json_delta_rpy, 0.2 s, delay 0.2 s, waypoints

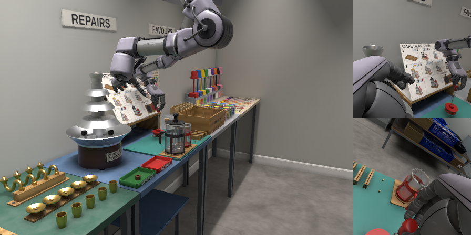R 344 -361 191, 0 0 -100, -95 31 0, 17, tips 14 31 124, 22 62 125, 5 63 125, -12 43 56, -28 40 51. L 200 82 361, -6 -73 -68, -92 31 -25, 96, tips 15 10 124, 26 -103 125, 5 -104 125, -16 -104 121, -39 -101 104. Base. Camera -454 1042 513, 43 -88 -23, -90 -44 1

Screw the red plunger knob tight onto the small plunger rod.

{"right": {"position": {"x": 0.5, "y": -0.6, "z": -9.9}, "rotation": {"roll": -0.1, "pitch": 0.2, "yaw": -0.7}, "grip": 0.03, "thumb": {"thumb_x": 1.4, "thumb_y": 12.4, "thumb_z": -3.3}, "index": {"index_x": -0.9, "index_y": -6.7, "index_z": -1.9}, "middle": {"middle_x": 0.0, "middle_y": -6.5, "middle_z": -2.6}, "ring": {"ring_x": 0.2, "ring_y": -0.9, "ring_z": 0.0}, "little": {"little_x": 0.4, "little_y": -0.7, "little_z": 0.5}}, "left": {"position": {"x": -0.2, "y": 0.2, "z": -0.3}, "rotation": {"roll": 0.0, "pitch": 0.1, "yaw": 0.0}, "thumb": {"thumb_x": -0.1, "thumb_y": 0.0, "thumb_z": 0.3}, "index": {"index_x": 0.1, "index_y": -1.6, "index_z": -0.2}, "middle": {"middle_x": 0.0, "middle_y": 0.2, "middle_z": 0.0}, "ring": {"ring_x": -0.1, "ring_y": 0.0, "ring_z": 0.0}, "little": {"little_x": -0.6, "little_y": 0.0, "little_z": 0.0}}}
